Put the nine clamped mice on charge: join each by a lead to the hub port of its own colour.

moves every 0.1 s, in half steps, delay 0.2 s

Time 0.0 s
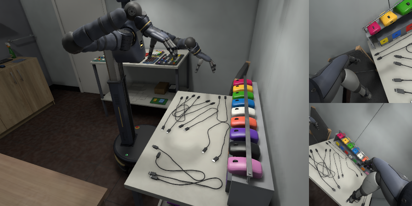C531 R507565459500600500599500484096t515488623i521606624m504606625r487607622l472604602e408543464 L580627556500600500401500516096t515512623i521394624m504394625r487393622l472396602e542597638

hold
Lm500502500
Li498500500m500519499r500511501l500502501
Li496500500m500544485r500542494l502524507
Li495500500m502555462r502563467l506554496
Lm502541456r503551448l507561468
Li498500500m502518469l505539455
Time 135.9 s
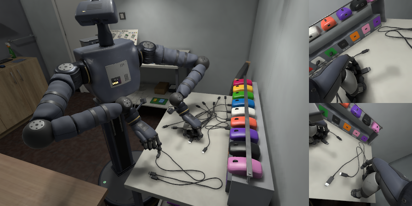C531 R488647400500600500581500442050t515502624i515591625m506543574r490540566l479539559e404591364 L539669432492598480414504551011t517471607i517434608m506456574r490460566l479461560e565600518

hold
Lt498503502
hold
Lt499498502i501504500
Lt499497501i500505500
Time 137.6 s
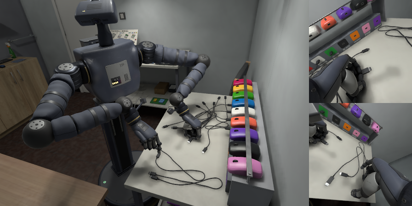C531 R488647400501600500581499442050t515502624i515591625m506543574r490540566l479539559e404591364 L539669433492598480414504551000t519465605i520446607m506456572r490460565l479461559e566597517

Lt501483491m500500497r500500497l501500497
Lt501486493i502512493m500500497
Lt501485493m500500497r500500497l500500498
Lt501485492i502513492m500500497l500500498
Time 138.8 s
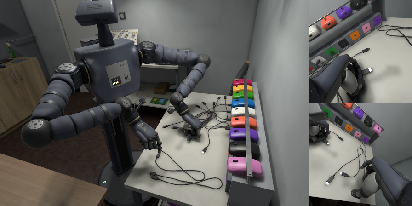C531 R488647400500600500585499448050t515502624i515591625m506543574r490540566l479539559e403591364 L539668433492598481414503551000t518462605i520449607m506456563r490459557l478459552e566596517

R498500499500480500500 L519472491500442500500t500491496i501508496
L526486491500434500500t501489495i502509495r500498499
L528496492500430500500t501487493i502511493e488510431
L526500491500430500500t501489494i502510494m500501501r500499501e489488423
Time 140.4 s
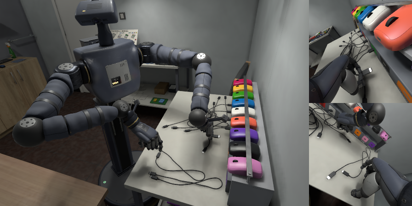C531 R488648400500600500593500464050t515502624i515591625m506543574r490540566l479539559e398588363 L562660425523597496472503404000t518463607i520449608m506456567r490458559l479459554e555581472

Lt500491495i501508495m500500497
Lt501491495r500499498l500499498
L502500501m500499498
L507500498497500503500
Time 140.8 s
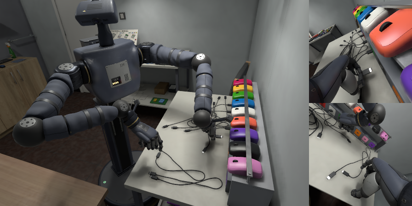C531 R488647400500600500593500464050t515502624i515591625m506543574r490540566l479539559e398588363 L564660425523597497475503403000t518463607i520449608m507456564r490458557l478459552e554581471

L512498495493500508500
L514498494493502510500
L514498496493502510500
L514498496493500510500
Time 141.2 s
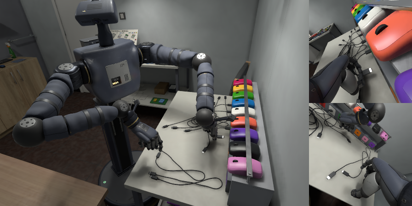C531 R488648400500600500593500464050t515502624i515591625m506543574r490540566l479539559e398588363 L566660424519598494475499403000t518463607i521449608m506455563r490457556l478458551e555581472

L514498494491500510500
L513498493491502510500
L512498495493502508500
hold
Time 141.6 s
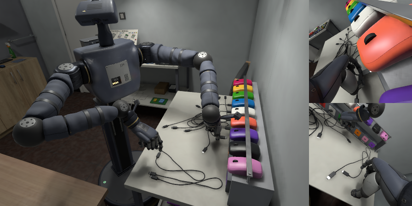C531 R488648400500600500593500464050t515502624i515591625m506543574r490540566l479539559e398588363 L568660422512599488474491404000t518463607i521449608m506455563r490457556l478458551e557581475

L503500499
hold
hold
L499502502499500502500
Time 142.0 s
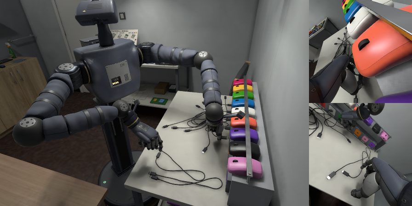C531 R488648400500600500593500464050t515502624i515591625m506543574r490540566l479539559e398588363 L570660422509599486474488404000t518463607i521449608m506455563r490457556l478458551e558581477

L501502503
hold
L503500499
L505502497
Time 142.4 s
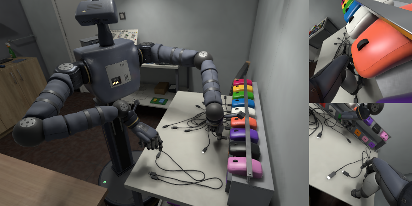C531 R488648400500600500593500464050t515502624i515591625m506543574r490540566l479539559e398588363 L570660422508599485474488404000t518463607i521449608m506455563r490457556l478458551e558581477

hold
hold
L503498499
L504498499
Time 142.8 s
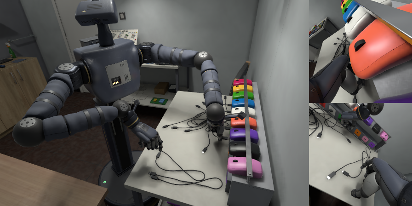C531 R488648400500600500593500464050t515502624i515591625m506543574r490540566l479539559e398588363 L570660422508599485474488404000t518463607i521449608m506455563r490457556l478458551e558581477

L505500497
L507500498
L507500498t501489494i501510493
Lt501487493i501511492
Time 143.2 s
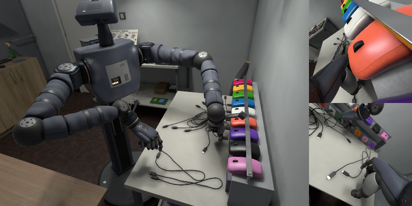C531 R488647400500600500593500464050t515502624i515591625m506543574r490540566l479539559e398588363 L571660421508599485474488404000t518463607i520449608m506455563r490457556l478458551e558581477

L507500498t502485492i502513491
Lt502484490i503515489r500499499
Lt503482489i504516488
Lt503481488i504517487
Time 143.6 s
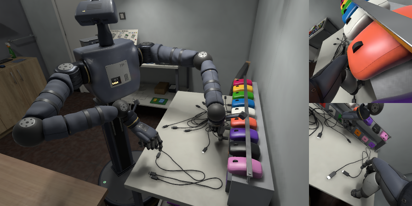C531 R488647400500600500593500464050t515502624i515591625m506543574r490540566l479539559e398588363 L571660421508599485474488404000t517462607i519449608m507455563r490457556l478458551e558581477

hold
hold
L507498498
hold
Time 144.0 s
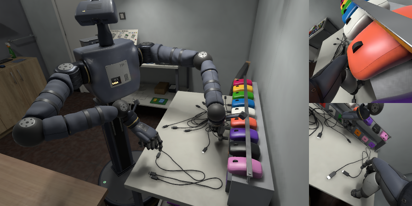C531 R488647400500600500593500464050t515502624i515591625m506543574r490540566l479539559e398588363 L571660421508599485474488404000t517462607i519449608m507455563r490457556l478458551e558581477

hold
hold
hold
L507498498
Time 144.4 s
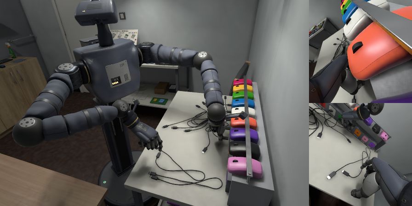C531 R488647400500600500593500464050t515502624i515591625m506543574r490540566l479539559e398588363 L571660421508599485474488404000t517462607i519449608m507455563r490457556l478458551e558581477

hold
L508498496
L509498497
L514498496
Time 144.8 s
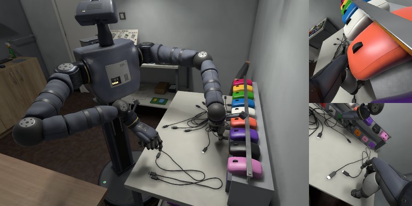C531 R488647400500600500593499464050t515502624i515591625m506543574r490540566l479539559e398588363 L571660421508599486474488404000t517462607i519449608m507455563r490457556l478458551e558581477

L514498496
hold
L507500498
hold
